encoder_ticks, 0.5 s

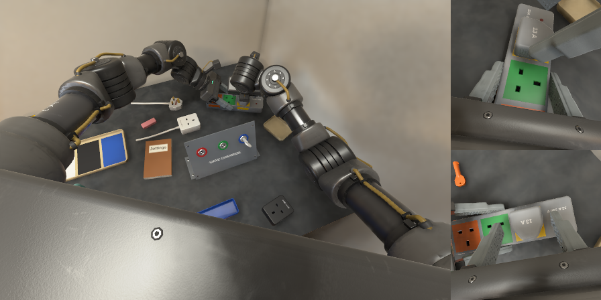R joints 47 -10 -40 66 -36 -82 -108, 654 59 74, 52 5 -86, 10 -99 1, 66. L joints 65 19 -77 41 -55 30 -155, 656 109 26, 8 -78 -62, -99 -10 0, 61. Torso joints 751. Base. Camera 109 13 629, 47 10 -88, 21 -98 0
2584,1933,1592,2802,1633,1118,822,66,2793,2267,1169,2517,1428,2386,287,61,751,0,0,2048

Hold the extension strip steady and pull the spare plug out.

2595,1931,1588,2776,1639,1135,818,66,2791,2247,1142,2475,1432,2400,277,48,750,0,0,2048
